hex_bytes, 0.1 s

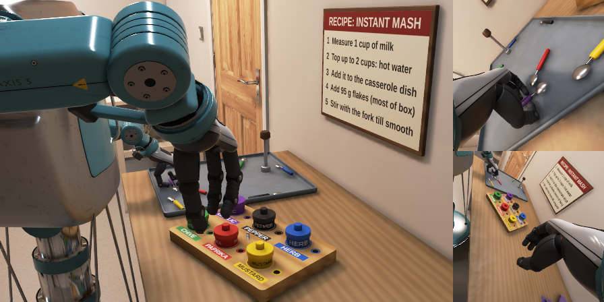R -30 228 471, 0 100 0, 48 0 88, 28, tips 15 26 125, 24 68 125, 6 69 125. L -194 530 1290, 0 100 0, -95 0 -31, 9, tips 17 -30 106, 18 -64 107, 6 -43 74. Base. Camera 530, -1 31 95, 100 5 0

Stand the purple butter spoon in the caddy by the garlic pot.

800800800800800800B638008008008008008008008008008027FB805800800800ED27F77E97FF80181A7FB800800800800800800
